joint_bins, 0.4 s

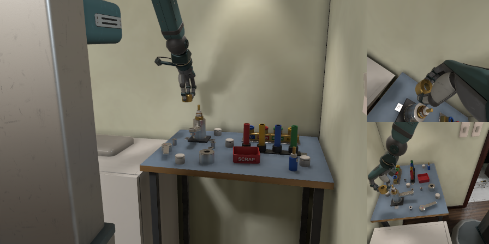R joints 11 70 76 -3 0, 724 -115 1022, 0 0 -100, 98 -19 0, 34, tips 15 21 124, 21 70 126, 4 70 125. Torso joints 937. Base. Camera -522 -373 1231, 95 21 -24, 21 -98 -3

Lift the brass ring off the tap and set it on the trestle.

121 176 80 129 128 51 128 128 128 128 128 128 128 128 128 128 128 128 128
